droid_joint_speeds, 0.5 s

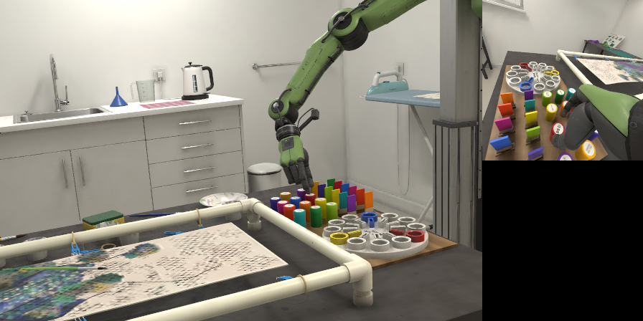R joints -49 54 38 49 87, 53 -615 80, 12 30 -95, 89 -46 -3, 25, tips 15 19 124, 15 75 125, 6 43 74, -10 40 66. Torso joints 863. Base. Camera 1370 -1036 450, -96 18 -21, 20 98 -7

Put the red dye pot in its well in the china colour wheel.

[0.07, -0.07, -0.02, -0.10, -0.09, 0.81, 0.002, 0.010, 0.000, 0.000, -0.010, 0.000, 0.000, 0.000, 0.000, 0.000, 0.000, 0.000, 0.000, 0.000, 0.000, 0.000]
